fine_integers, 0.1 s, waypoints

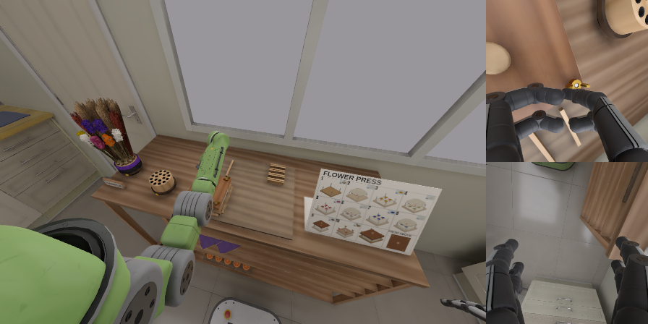R 237 -553 153, 0 0 -100, 98 22 0, 126, tips 18 -74 147, 18 74 147, -18 74 147, -18 -74 147. L 623 368 103, 0 42 -91, 38 84 39, 0, tips 0 -1 146, 18 -11 108, -18 -11 108, -18 11 109. Base. Camera 113 20 752, 69 18 -70, 25 -97 0
23659,-55261,15294,-19612,-24536,7,12610,1842,-7385,14667,1842,7367,14672,-1842,7368,14672,-1842,-7368,14672,62284,36772,10294,-5825,-29267,-6456,0,23,-126,14557,1842,-1126,10837,-1842,-1107,10817,-1842,1108,10876,0,0,0

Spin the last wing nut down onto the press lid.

23600,-55295,15290,-19425,-24641,-15,12610,1842,-7381,14668,1842,7362,14674,-1842,7362,14675,-1842,-7362,14675,60516,38117,10307,-5808,-29146,-6433,0,60,-274,14509,1842,-1201,10912,-1842,-1138,10882,-1842,1118,10869,-30,15,2
